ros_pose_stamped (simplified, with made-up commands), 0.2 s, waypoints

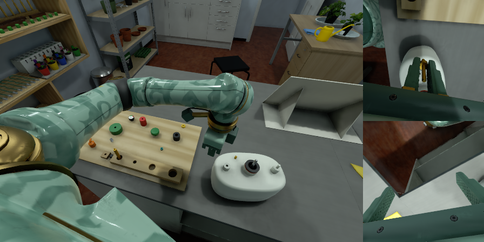R 305 -290 189, 0 0 -100, 0 100 0, 110. L 405 114 191, 1 1 -100, 99 16 1, 14. Base. Head 35 47. Camera 141 45 598, 56 39 -74, 57 -82 0
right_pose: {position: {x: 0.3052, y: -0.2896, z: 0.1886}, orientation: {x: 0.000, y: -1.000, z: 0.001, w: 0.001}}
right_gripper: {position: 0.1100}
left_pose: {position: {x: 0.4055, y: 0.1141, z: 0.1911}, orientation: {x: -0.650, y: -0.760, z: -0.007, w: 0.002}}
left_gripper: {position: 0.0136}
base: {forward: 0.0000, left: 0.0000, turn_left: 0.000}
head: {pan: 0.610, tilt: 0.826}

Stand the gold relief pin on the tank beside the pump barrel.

right_pose: {position: {x: 0.3051, y: -0.2895, z: 0.1888}, orientation: {x: 0.000, y: -1.000, z: 0.000, w: 0.000}}
left_pose: {position: {x: 0.4124, y: 0.0698, z: 0.1846}, orientation: {x: -0.649, y: -0.761, z: -0.004, w: -0.001}}
left_gripper: {position: 0.0000}
